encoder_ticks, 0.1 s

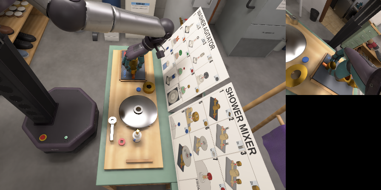R joints 28 112 80 48 92 -103 19, 536 -43 68, 0 -1 -100, -100 -8 0, 23, tips 14 27 124, 24 65 125, 5 65 125, -10 43 56, -22 42 51. Torso joints 900. Base. Camera 506 -571 668, 10 53 -84, 100 -4 9
2362,3317,2953,2593,3090,872,2259,23,14,27,124,24,65,125,5,65,125,-10,43,56,-22,42,51,900,0,0,2048

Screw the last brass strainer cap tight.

2363,3317,2952,2595,3089,872,2246,25,14,25,124,24,67,125,5,67,125,-10,43,56,-21,42,51,900,0,0,2048
